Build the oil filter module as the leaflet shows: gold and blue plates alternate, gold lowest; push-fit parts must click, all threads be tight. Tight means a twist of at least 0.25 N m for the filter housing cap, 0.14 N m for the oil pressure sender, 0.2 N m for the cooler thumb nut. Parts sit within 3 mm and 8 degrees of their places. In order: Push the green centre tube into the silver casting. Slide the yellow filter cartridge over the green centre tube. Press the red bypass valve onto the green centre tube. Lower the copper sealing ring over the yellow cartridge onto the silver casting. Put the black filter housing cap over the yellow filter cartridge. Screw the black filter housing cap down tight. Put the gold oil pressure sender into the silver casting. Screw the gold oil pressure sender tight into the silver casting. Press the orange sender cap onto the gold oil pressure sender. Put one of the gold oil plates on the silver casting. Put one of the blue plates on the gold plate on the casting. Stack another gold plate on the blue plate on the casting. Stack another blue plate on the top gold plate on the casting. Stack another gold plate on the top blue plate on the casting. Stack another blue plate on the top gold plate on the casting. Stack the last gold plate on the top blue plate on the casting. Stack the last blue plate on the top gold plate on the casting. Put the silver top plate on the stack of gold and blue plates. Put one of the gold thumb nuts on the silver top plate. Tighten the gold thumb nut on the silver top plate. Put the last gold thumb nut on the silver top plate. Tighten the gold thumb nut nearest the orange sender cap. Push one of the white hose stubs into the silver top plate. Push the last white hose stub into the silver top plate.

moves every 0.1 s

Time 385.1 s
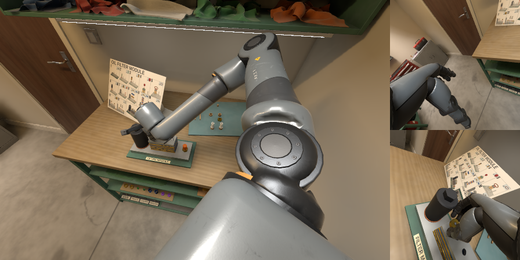C548 R452626358500600500460500592026t517525624i525568624m506568625r487540566e544539349 L365592263501600500574499433096t517513622i529394623m506393625r482393621e405595175 E452548

R499501500
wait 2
Ri500500501
hold
Rt500506500i500496500m500495500
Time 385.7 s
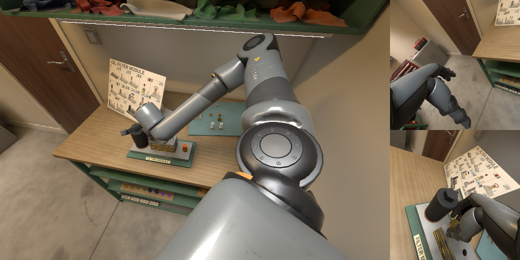C548 R452626358500600500460500592026t517526624i525568625m506568625r487540566e543539349 L365592263501600500574499433096t517513622i529394623m506393625r482393621e404595175 E452548

R500499500500502500500i499494500
R500499500500503500500m500495500
R500500500500503500500t500508498i500497499m500498499
R500500501500515500500t501515495i500495498m500495497r500500497
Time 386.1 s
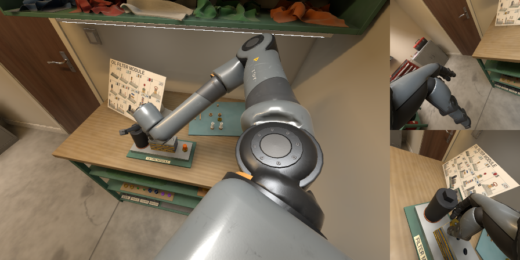C548 R452626358500600500466500594017t517529624i525562624m506564625r487540566e543539349 L365592263501600500574499433096t517513622i529394623m506393625r482393621e404595175 E452548

R500500501500535500500t502516495i500495498m500494497
R500500502500549500500t502514495m500494497r500500497e457509503
R500500502500554499500t502516495i500494498m500492497r500500497
R501499502500555499500t502517494m500491496r500500497 L500500501
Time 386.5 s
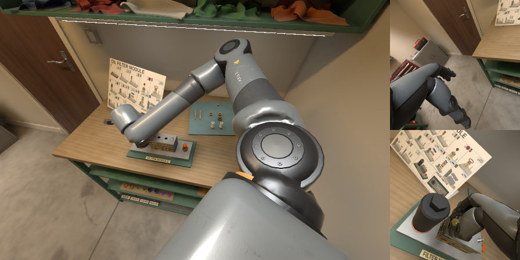C548 R452625359499600500536501593015t517531623i525561624m506564624r487540562e529542351 L365591263501600500574499433096t517513622i529394623m506393625r482393621e404595175 E452548

R501499502500555499500t502519493i499493497m500490496r500500497e462512497
R502499500500543499500t502520493r500500497
R501499499500521499500t503522492i499491497m500488495
Rt503523492i499489497m500487495r500501498
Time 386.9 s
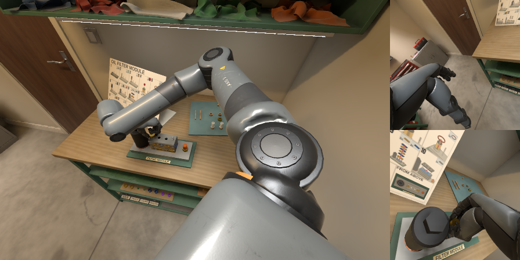C548 R452626359500600500576500565015t517532623i525561624m506564624r487540559e518546349 L366592263501600500574499433096t517513622i529394623m506393625r482393621e405595175 E452548

hold
Rr500501499
R500499499t501512496i500495498m500494497 L500500499
R500499499500498500500t499500500i500500499m500500499r500499501
